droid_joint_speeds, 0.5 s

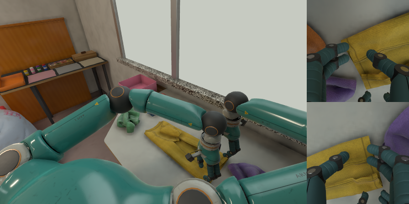R joints 141 103 -104 123 -77 82 4, 437 -334 59, 0 1 -100, -74 -67 -1, 30, tips 0 -24 146, 12 23 147, -12 23 147. L joints 147 -1 -85 70 -71 81 133, 327 -264 53, 1 -1 -100, 84 55 0, 29, tips 0 23 145, 12 -23 146, -12 -23 147. Torso joints 275. Base. Camera -32 -208 598, 79 26 -56, 27 -96 -8

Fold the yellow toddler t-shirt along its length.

[-0.07, 0.01, 0.00, 0.02, -0.05, -0.06, -0.31, 0.77, 0.000, 0.000, 0.000, 0.000, 0.000, 0.000, 0.000, 0.000, 0.000, 0.01, -0.04, -0.06, -0.03, 0.04, -0.06, 0.53, 0.77, 0.000, 0.000, 0.000, 0.000, 0.000, 0.000, 0.000, 0.000, 0.000, 0.000, 0.000, 0.000, 0.000]
